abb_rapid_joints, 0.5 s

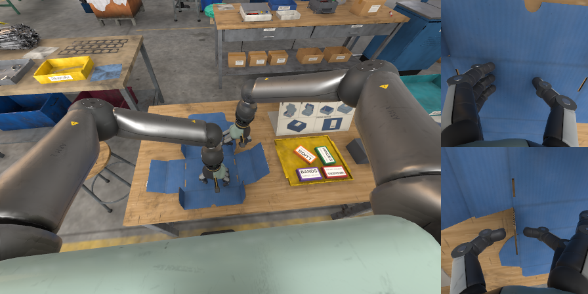R joints 89 25 -115 85 -60 5 60, 562 -127 843, 0 10 -99, 0 99 10, 27, tips 0 -23 129, 23 103 129, 0 22 131, -23 103 129. L joints 79 8 -111 98 -69 -14 89, 405 -11 801, 0 -1 -100, 1 100 -1, 66, tips 0 41 145, 23 -42 147, 0 -42 147, -23 -42 147. Torso joints 773. Base. Head -6 56. Camera 124 -7 1488, 56 -6 -83, -10 -99 0
T_ROB_R: MoveAbsJ [89.4,25.3,-115.0,84.7,-59.6,4.6,60.1], vmax, fine, tool0;
T_ROB_R: g_MoveTo 26.9;
T_ROB_R: Set_thumb [0.0,-23.0,128.8];
T_ROB_R: Set_index [23.0,102.6,128.8];
T_ROB_R: Set_middle [0.0,21.6,130.6];
T_ROB_R: Set_ring [-23.0,102.6,128.8];
T_ROB_L: MoveAbsJ [79.4,7.9,-110.6,97.9,-68.9,-13.6,88.8], vmax, fine, tool0;
T_ROB_L: g_MoveTo 65.9;
T_ROB_L: Set_thumb [0.0,41.3,145.4];
T_ROB_L: Set_index [23.0,-41.6,147.3];
T_ROB_L: Set_middle [0.0,-42.3,147.3];
T_ROB_L: Set_ring [-23.0,-41.7,147.3];
Set_torso [773.0];
Set_base [0.0,0.0,0.0];
Set_head [-6.0,55.9];

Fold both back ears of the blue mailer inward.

T_ROB_R: MoveAbsJ [88.7,25.1,-115.2,83.9,-59.0,4.4,59.6], vmax, fine, tool0;
T_ROB_R: g_MoveTo 18.4;
T_ROB_R: Set_thumb [0.0,-18.0,128.8];
T_ROB_R: Set_middle [0.0,16.6,130.6];
T_ROB_L: MoveAbsJ [78.8,6.7,-111.4,96.2,-69.1,-13.7,88.7], vmax, fine, tool0;
T_ROB_L: g_MoveTo 63.8;
T_ROB_L: Set_thumb [0.0,37.9,145.7];
T_ROB_L: Set_index [23.0,-45.7,148.0];
T_ROB_L: Set_middle [0.0,-42.5,148.0];
T_ROB_L: Set_ring [-23.0,-45.8,148.1];
Set_torso [772.2];
Set_base [0.0,0.2,0.0];
Set_head [-5.9,55.9];
